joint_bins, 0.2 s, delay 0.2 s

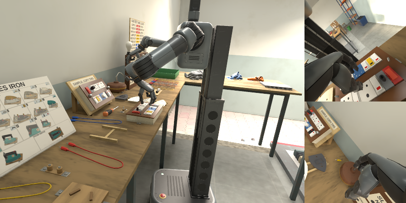R joints -34 71 29 129 70 -59 11, 441 -432 252, 0 0 -100, 98 17 0, 71, tips 16 3 124, 28 91 125, 6 91 125, -13 40 66. L joints 47 42 -73 121 92 -99 -105, 291 72 87, -2 0 -100, 97 -23 -2, 35, tips 17 -20 124, 26 -72 125, 6 -72 125, -13 -40 66. Torso joints 760. Base. Camera 233 1246 463, 2 -95 -30, -100 -4 6

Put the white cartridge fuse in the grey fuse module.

128 128 128 128 128 128 128 190 128 128 128 128 128 128 128 128 128 128 128 128 135 131 125 131 134 132 130 89 128 128 128 128 128 128 128 128 128 128 128 128 129 128 128 128
